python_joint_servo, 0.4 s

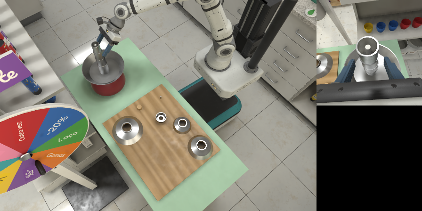R joints 30 20 91 38 36 124, 675 -260 295, 69 2 -72, 3 -100 0, 65. Torso joints 437. Base. Camera 863 546 1274, -24 -36 -90, -83 55 0
arm.servo_j([0.521, 0.346, 1.584, 0.660, 0.629, 2.166])
arm.gripper.move(0.065)
torso.move(0.437)
base.move(0.000, 0.000, 0.000)

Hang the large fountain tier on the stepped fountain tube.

arm.servo_j([0.499, 0.203, 1.749, 0.693, 0.624, 2.116])
arm.gripper.move(0.071)
base.move(0.000, 0.000, -0.001)
